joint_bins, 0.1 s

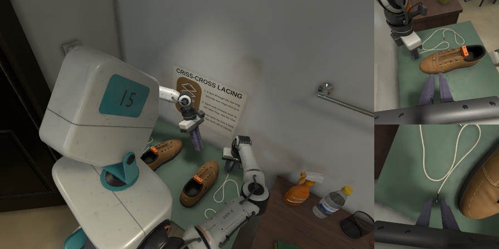R joints 89 13 -104 54 -83 70 5, 621 -96 16, 11 8 -99, -58 81 0, 24. L joints 109 33 -110 90 -55 59 142, 504 49 157, 1 -47 -88, -100 -9 4, 13. Torso joints 299. Base. Camera -52 -315 924, 56 46 -68, 70 -71 9

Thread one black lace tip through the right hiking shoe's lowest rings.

129 126 128 126 128 130 127 47 128 128 128 128 128 128 128 27 128 128 128 128
